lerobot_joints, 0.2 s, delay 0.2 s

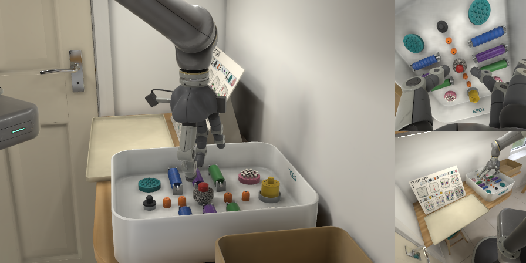R joints 0 34 31 97 -37 63 -88, 578 233 128, 0 2 -100, -34 94 2, 46, tips 0 -36 176, 30 121 160, 0 34 178, -30 115 165. Torso joints 758. Base. Camera 1129 -534 539, -55 77 -34, 81 58 0
{"j1.pos": -0.4, "j2.pos": 34.2, "j3.pos": 31.0, "j4.pos": 97.4, "j5.pos": -36.9, "j6.pos": 62.8, "j7.pos": -88.2, "grip.pos": 30, "thumb_x.pos": 0.0, "thumb_y.pos": -35.7, "thumb_z.pos": 176.0, "index_x.pos": 30.3, "index_y.pos": 120.9, "index_z.pos": 160.5, "middle_x.pos": 0.0, "middle_y.pos": 33.6, "middle_z.pos": 177.9, "ring_x.pos": -30.3, "ring_y.pos": 114.9, "ring_z.pos": 165.3, "t1.pos": 757.7, "forward.pos": 0.0, "left.pos": 0.0, "turn_left.pos": 0.0}

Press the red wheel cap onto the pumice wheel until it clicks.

{"j1.pos": 8.3, "j2.pos": 15.6, "j3.pos": 36.4, "j4.pos": 115.8, "j5.pos": -27.5, "j6.pos": 60.4, "j7.pos": -92.2, "grip.pos": 32, "thumb_x.pos": 0.0, "thumb_y.pos": -37.5, "thumb_z.pos": 176.1, "index_x.pos": 30.3, "index_y.pos": 125.0, "index_z.pos": 157.3, "middle_x.pos": 0.0, "middle_y.pos": 34.7, "middle_z.pos": 178.0, "ring_x.pos": -30.3, "ring_y.pos": 123.8, "ring_z.pos": 158.3, "t1.pos": 757.7, "forward.pos": 0.0, "left.pos": 0.0, "turn_left.pos": 0.0}
